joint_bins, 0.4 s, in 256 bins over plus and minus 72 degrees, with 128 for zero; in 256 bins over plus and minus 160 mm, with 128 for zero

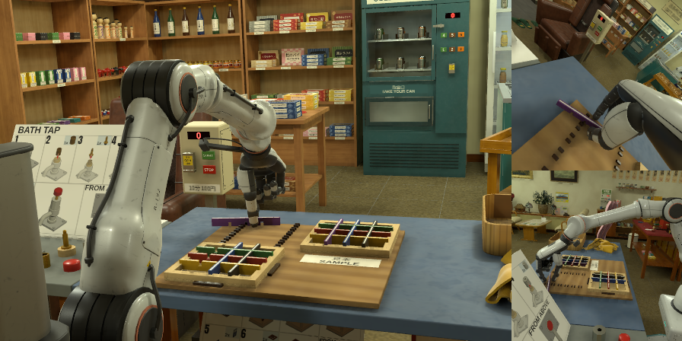R joints -7 25 83 5 41 -35, 762 147 37, 1 0 -100, 93 38 1, 8, tips 21 45 176, 22 88 178, 9 62 105, -14 57 94, -30 55 85. Torso joints 320. Base. Camera -547 -558 464, 86 46 -21, 46 -89 -5

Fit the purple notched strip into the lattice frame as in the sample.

128 128 128 128 128 128 4 128 131 128 128 125 128 128 128 128 128 128 128 128 128 128 128 128 128 128
